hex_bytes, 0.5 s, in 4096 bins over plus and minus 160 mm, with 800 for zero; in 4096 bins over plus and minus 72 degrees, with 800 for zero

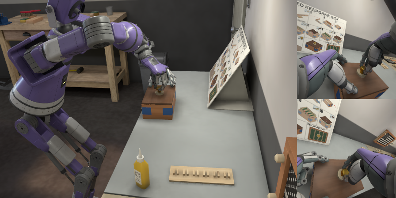R 14 532 1139, 0 100 1, 69 1 -72, 15, tips 10 31 124, 25 61 125, 5 61 124, -10 43 56. L 24 553 1206, -10 61 -79, -98 7 17, 86, tips 19 3 125, 24 -98 126, 9 -100 125, -10 -41 65. Base. Camera 1507, -3 46 89, 100 6 0

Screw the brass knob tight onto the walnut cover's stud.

7FE7F68008027FB9DBFF08268107F27FD7E77F3800800800800800800800800800800800800176800800800800800800800800800800800800800800800
